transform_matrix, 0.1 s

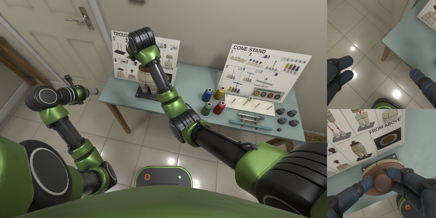R 644 98 1036, 29 -19 -94, -52 -85 2, 19, tips 0 -19 144, 12 15 145, -12 20 146. L 471 379 990, 45 21 -87, 42 -91 -1, 82, tips 0 50 145, 12 -49 146, -12 -49 147. Base. Camera 97 3 1595, 46 0 -89, 1 -100 0
right matrix: 0.805 -0.519 0.286 0.644 -0.482 -0.855 -0.192 0.098 0.345 0.017 -0.939 1.036; gripper: 0.019; thumb: 0.000 -0.019 0.144; index: 0.012 0.015 0.145; middle: -0.012 0.020 0.146
left matrix: 0.787 0.425 0.447 0.471 0.367 -0.905 0.215 0.379 0.496 -0.005 -0.868 0.990; gripper: 0.082; thumb: 0.000 0.050 0.145; index: 0.012 -0.049 0.146; middle: -0.012 -0.049 0.147
base: 0.000 0.000 0.000

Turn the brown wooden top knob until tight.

right matrix: 0.612 -0.754 0.239 0.645 -0.703 -0.657 -0.271 0.099 0.361 -0.002 -0.932 1.037; gripper: 0.020; thumb: 0.000 -0.020 0.144; index: 0.012 0.017 0.145; middle: -0.012 0.021 0.146
left matrix: 0.787 0.425 0.447 0.471 0.366 -0.905 0.215 0.379 0.496 -0.005 -0.868 0.990
